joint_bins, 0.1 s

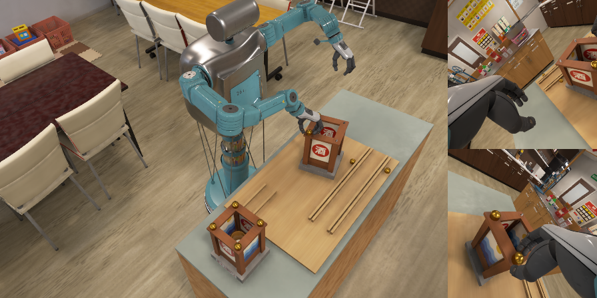R joints 101 21 -103 108 61 -55 58, 458 22 1055, 0 -1 -100, 77 64 0, 32, tips 15 24 124, 24 70 125, 6 70 125. L joints 109 90 -89 131 76 -74 44, 401 361 1154, 0 -1 -100, -100 0 0, 35, tips 15 -22 124, 24 -72 125, 6 -71 125. Torso joints 379. Base. Camera 986 -939 2101, -52 45 -73, 73 68 -10

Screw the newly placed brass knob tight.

130 128 123 118 159 144 76 74 128 131 128 128 126 128 128 127 128 127 128 127 128 127 129 128 92 128 128 128 128 128 128 128 128 128 130 128 128 128
